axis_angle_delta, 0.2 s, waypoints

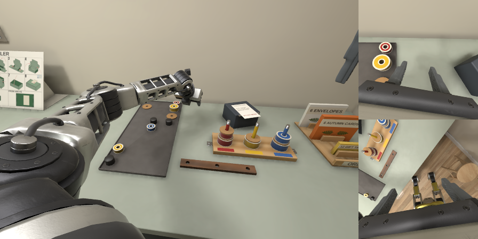R 399 14 381, 0 0 -100, 0 -100 0, 110. L 618 539 77, 61 28 -74, 42 -91 0, 55. Base. Head 48 34. Camera 100 65 448, 56 61 -56, 74 -67 0

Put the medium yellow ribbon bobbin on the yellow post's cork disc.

right position: 0.0 0.0 0.0
left position: -1.6 4.9 -0.9; rotation: 0.09 -0.27 0.96 4.1
base: 0.0 0.0 0.0
